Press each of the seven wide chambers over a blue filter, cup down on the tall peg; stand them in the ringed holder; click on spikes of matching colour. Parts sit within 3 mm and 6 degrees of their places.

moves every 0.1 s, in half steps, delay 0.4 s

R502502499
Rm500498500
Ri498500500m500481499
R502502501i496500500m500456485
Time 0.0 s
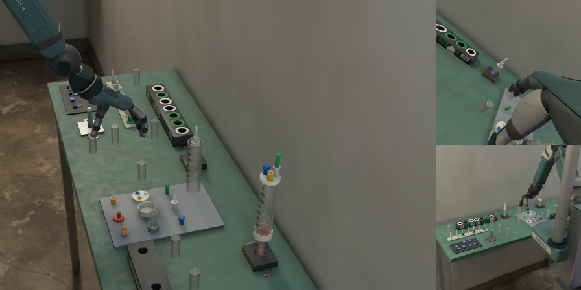C534 R453704565500600499598500520096t515488623i521606624m504606625e379578546

Ri495500500m501445462
Rm502459456
Ri498500500m502482469
Rm501496487
Rm500499494
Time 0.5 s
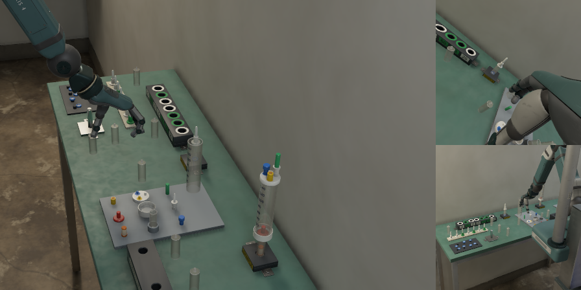C534 R453704565500600499598500520086t515488623i518605624m504572617e379578546

Rt500501500i499499500m500500495
R496498516500496500500t500511501i499489501
R486494541500490500500t500514501
R477496573500482500500t500513499i500486496
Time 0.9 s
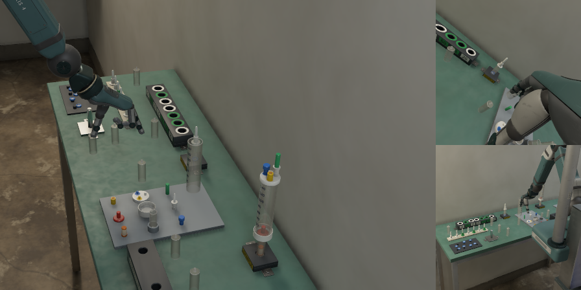C534 R453704565500600499598500520072t515488623i516605624m506544578e379578546

R468500596500478500500t500511493i500487489
R463506608501476502500t500513485i501486483
R461512613501474502500t500511485i501489487
R461518615500474500500t501511489i502490493
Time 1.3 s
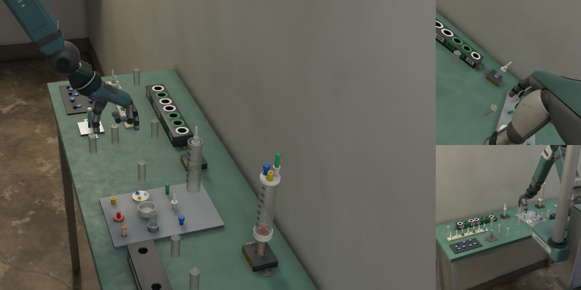C534 R451703570501600499597500525055t515499624i515594625m506544574e378577548

R461522613502474499500t501512495i501490499
R461524613502476499500t501508498i501495500
R461526613501476502500t501503499i501495500
R463528612501476502500
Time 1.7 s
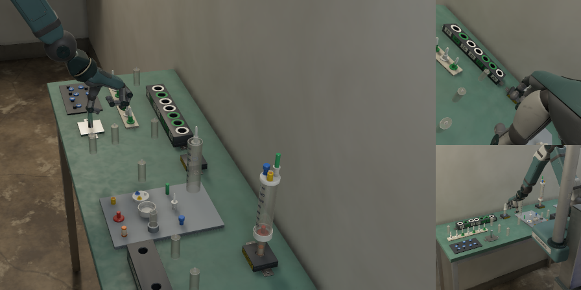C534 R443705591500600499591500542030t516515610i516576608m506544574e376578556

R462530610500476500500i500498500
R462534610502478499500t500502500
R462536608502480501500t500503500
R461540606502480501500t499501500i500498499
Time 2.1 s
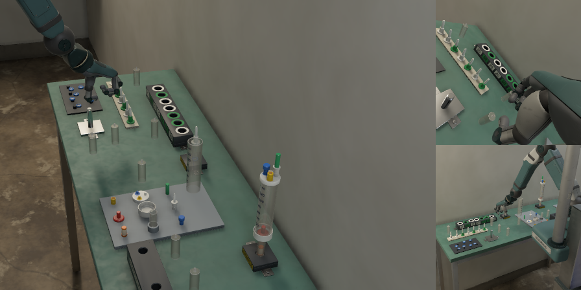C534 R435710614500600499582500557017t517524606i517568608m506544574e376582567

R462544604502480499500t500505498i501494497m500500498
R464550601502482499500t500501500i500501500m500500501
R465554599500482500500i500502501m500500501
R469558590500484500500
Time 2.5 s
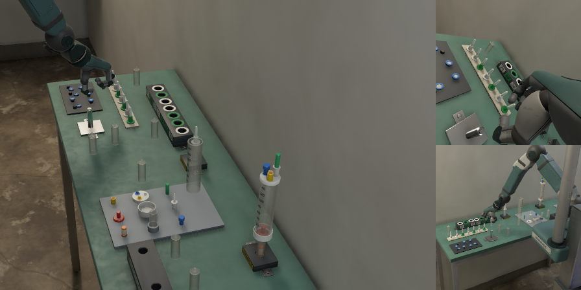C534 R427716636500600499572501570015t517525606i517567608m506543574e376589579

R472558578502488499500
R481556553502492501500
R492552525
R500540506
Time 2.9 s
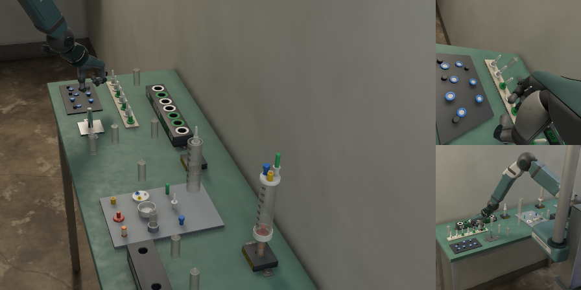C534 R420727656500600499562501579013t517527606i518567607m506543574e375600592

R502520499
hold
hold
R504502499500500500500
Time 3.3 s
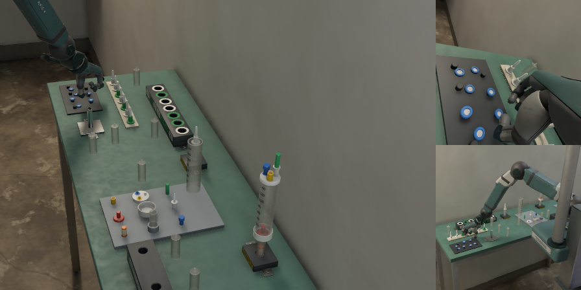C534 R416738666500600499558501581014t517527606i518567608m506543574e375611600

R504502499
hold
R506502498
hold
hold
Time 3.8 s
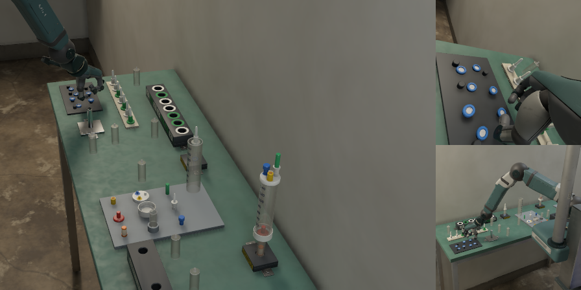C534 R417739666500600500558500581014t517527606i518567608m506543574e375613600

hold
R502512499
R502522499
R502522499
R502516499
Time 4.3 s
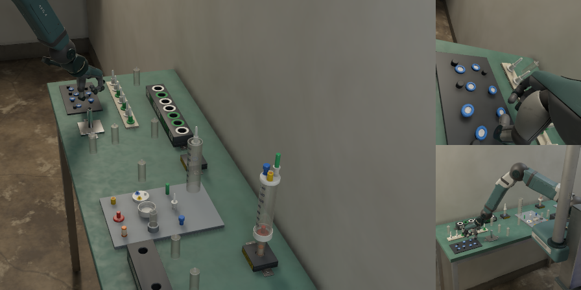C534 R417739666500600500558500581014t517527606i518567608m506543574e376613600

hold
hold
hold
Rt500505500i500495500
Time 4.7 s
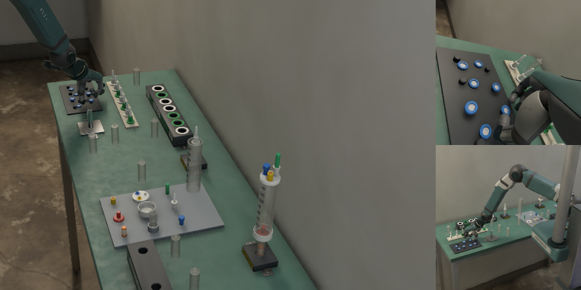C534 R417742665500600500558500581014t517527606i518567608m506543574e376615601

hold
Ri500495500
Rt501502500i501495500
Ri501495500
Ri500497500
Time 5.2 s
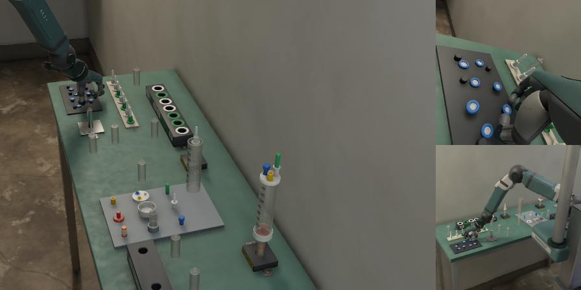C534 R417743665500600500558500581010t517529606i518565608m506543574e376616601

Rt500500499i500499499m500500499
Rt500502498i500498498m500500497
R504492499
R504472499t500503499i501496499m500500497
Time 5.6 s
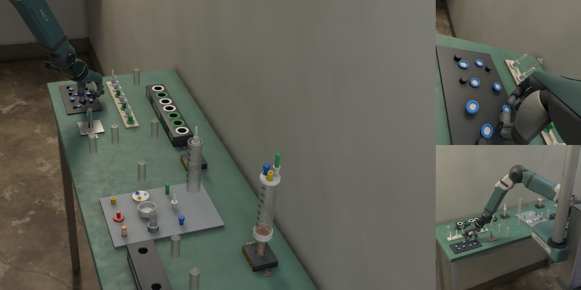C534 R417743665500600500558500581006t518531607i518560608m506543574e376616601

R506450484500502500500t500503499i501495498m500500497
R510434460500506500500t500502499i501496498m500500497
R514436432500510500500m500500497
R518452408500514500500m500500497
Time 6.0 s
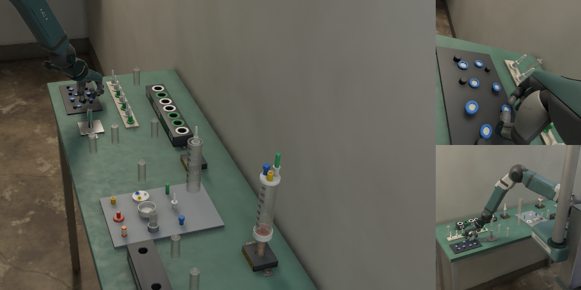C534 R417741665500600500558500581005t518532606i518560608m506543572e376616601

R520470393498516501500t500503498i501495498
R523484388498518501500m500501497
R523496396498516501500t500504498
R520506414498514501500i501494497m500501498
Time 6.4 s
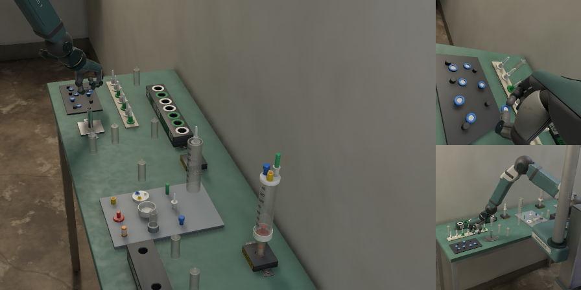C534 R418730658500600500561500579005t518532606i518560608m506544568e375604595

R514508444498510501500i501493497m500501498
R510506475t499503498i500495497
Rt499501498i500497498m500499500
Rm500499502
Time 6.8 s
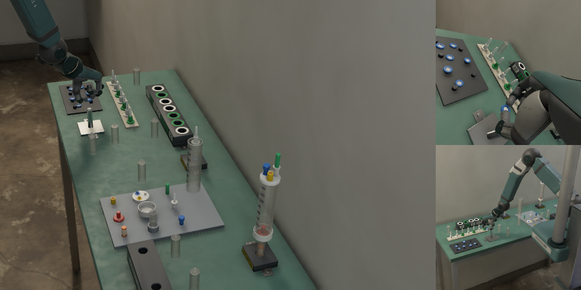C534 R422725634500600500571500571005t518532606i519560608m506545565e377594585

Rt500501499m500499503
R504504499500502500500
R505508496502504501500
R505512496504504501500
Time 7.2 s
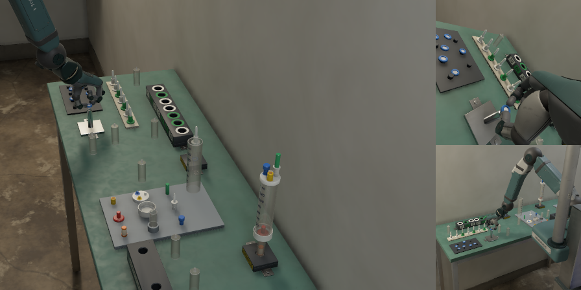C534 R423726629500600500573500569005t518532606i518560608m506545563e379594582

R504514499
R502510499i500498499
R502506499500500500500t499500500i500500501
Rt500498500i500502500
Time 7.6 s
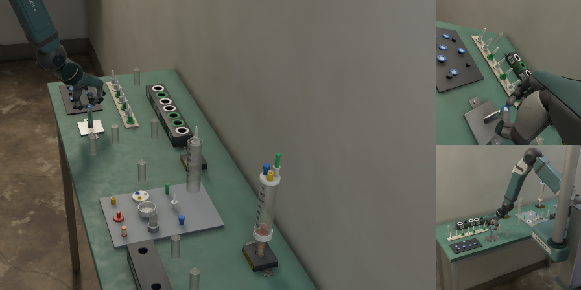C534 R423727629500600501574500567005t518532607i518560608m506544566e379594582

R504502499t500495500i500505500
Rt500493500i499509499m500500502
Rt500496500i499507500m500499505
Ri499503500m500500506
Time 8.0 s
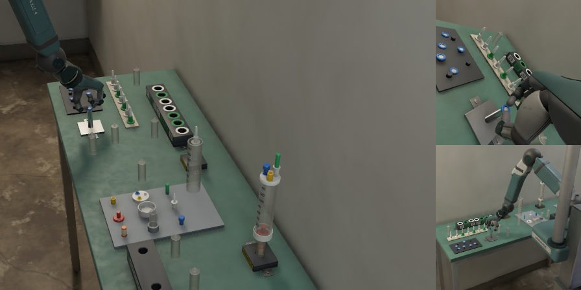C534 R423729629500600502574499567005t518532606i518560608m506544566e380595583

Rm500500505
Rm500500503
Rm500500502
hold
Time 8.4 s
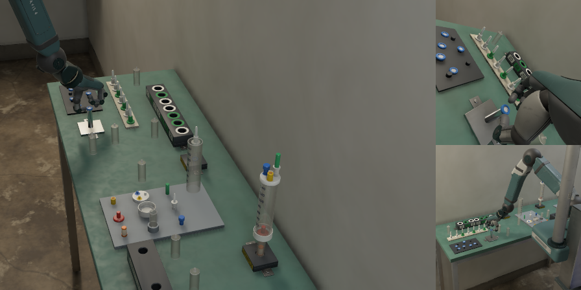C534 R423729629500600502574499567015t518526606i517568608m506544568e380595583

hold
R506490492500502500500t499498500i500502500
R513478480500506500500
R528476451500512500500
R541482424500518500500
R553488406498522501500
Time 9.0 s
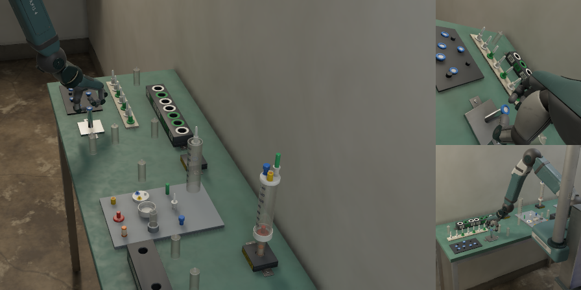C534 R423729629500600502574499567015t518526606i517568608m506544574e380595583

R558492401498524501500
R557494399498524501500
R557496397500526500500
R559498397500526500500
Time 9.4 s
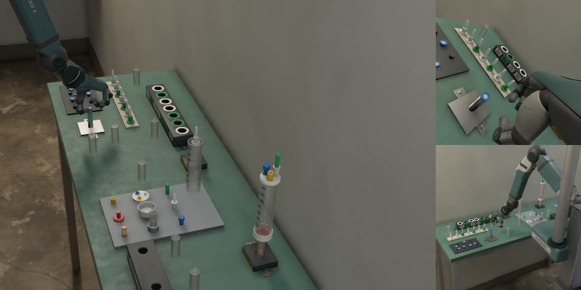C534 R429724618500600502581499559018t517524606i517570608m506544574e381591577

R558500395498526501500
R558500395498524501500
R559500397498524501500
R559502397499524498500
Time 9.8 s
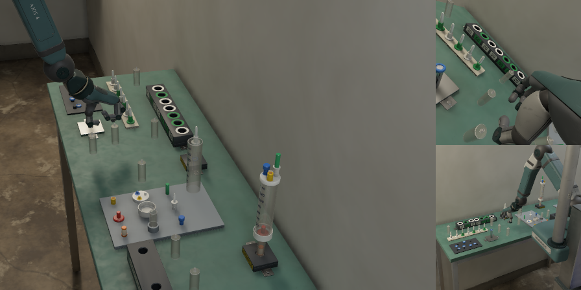C534 R440722597500600502590499544018t517524606i517570608m506544574e385589566

R558504395499524498500
R558504395498524501500
R556504395498522501500
R556504395498522501500
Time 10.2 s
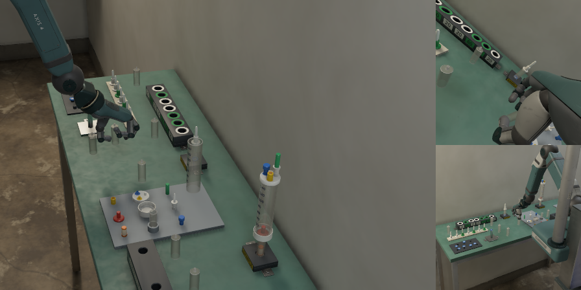C534 R450722579500600501596500529018t517524606i517570608m506544574e390589556

R555506398498522501500
R555506398500520500500
R557508397499520498500
R556508395498518499500
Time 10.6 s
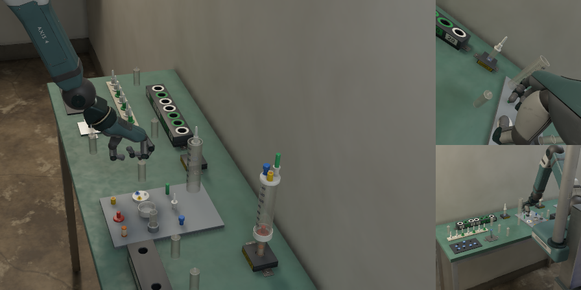C534 R463722556500600501599500510018t517524606i517570608m506544574e394592545

R555508398498518501500
R555510398500518500500
R555510398500518500500
R555512398498516501500
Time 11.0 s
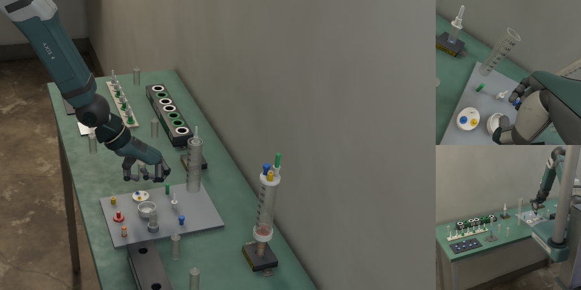C534 R474724535500600501600500496018t517524606i517570608m506544574e398596535

R552512403498514499500
R544514417499512498500
R533512439499508498500
R518508466500504500500
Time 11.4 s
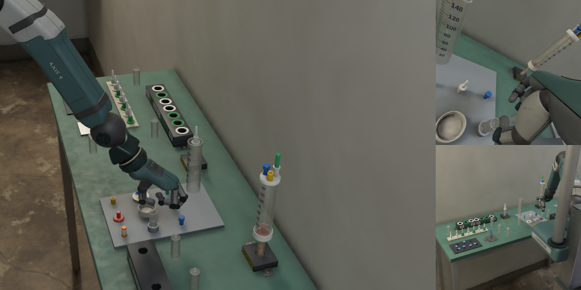C534 R485725514499600501599501483018t517524606i517570608m506544574e402603526

hold
hold
hold
hold
